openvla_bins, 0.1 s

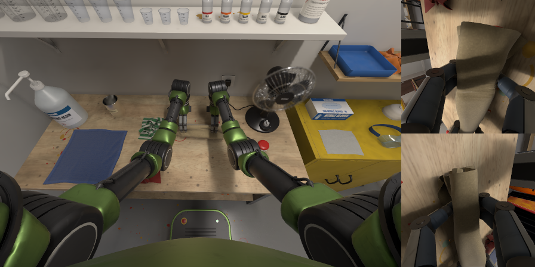R 74 -19 860, -3 96 28, -3 28 -96, 11, tips 0 -21 144, 12 7 146, -12 6 146. L -94 -21 853, -2 96 28, 2 -27 96, 27, tips 0 41 145, 12 -3 146, -12 -3 145. Base. Head 0 58. Camera 1677, 0 -53 -85

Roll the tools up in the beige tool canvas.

128 126 131 130 128 128 0 128 128 128 128 128 128 128 128 128 128 126 131 129 128 128 24 128 128 128 128 128 128 128 128 128 128 128 128 128 128
